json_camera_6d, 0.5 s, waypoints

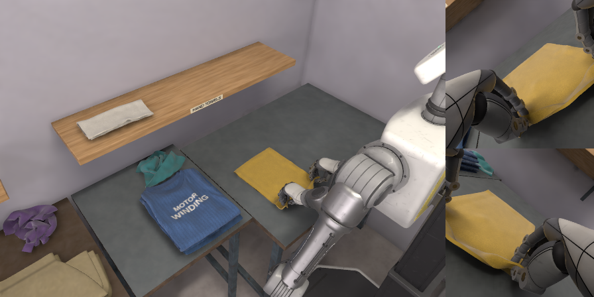R 402 133 1487, -17 61 77, -70 -63 34, 1, tips 18 46 131, 25 63 135, 6 64 135, -11 60 132. L 269 214 1398, -13 59 80, 57 70 -43, 0, tips 18 -47 132, 24 -63 136, 6 -61 135, -11 -56 131. Base. Camera 1139, 0 -74 -67
{"right": {"position": [0.402, 0.133, 1.487], "rotation": [-0.696, 0.480, -0.534, -0.698, -0.628, 0.344], "gripper": 0.001, "thumb": [0.018, 0.046, 0.131], "index": [0.025, 0.063, 0.135], "middle": [0.006, 0.064, 0.135], "ring": [-0.011, 0.060, 0.132]}, "left": {"position": [0.269, 0.214, 1.398], "rotation": [0.811, -0.397, 0.430, 0.570, 0.703, -0.426], "gripper": 0.000, "thumb": [0.018, -0.047, 0.132], "index": [0.024, -0.063, 0.136], "middle": [0.006, -0.061, 0.135], "ring": [-0.011, -0.056, 0.131]}, "base": [0.000, 0.000, 0.000]}

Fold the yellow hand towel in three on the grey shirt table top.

{"right": {"position": [0.386, 0.106, 1.483], "rotation": [-0.697, 0.480, -0.533, -0.711, -0.564, 0.420], "gripper": 0.000, "thumb": [0.018, 0.059, 0.126], "index": [0.023, 0.053, 0.131], "middle": [0.006, 0.058, 0.132], "ring": [-0.011, 0.060, 0.132]}, "left": {"position": [0.254, 0.185, 1.395], "rotation": [0.811, -0.393, 0.434, 0.580, 0.640, -0.505], "gripper": 0.000, "thumb": [0.019, -0.063, 0.125], "index": [0.022, -0.049, 0.131], "middle": [0.006, -0.055, 0.133], "ring": [-0.011, -0.056, 0.131]}, "base": [0.000, 0.000, 0.000]}
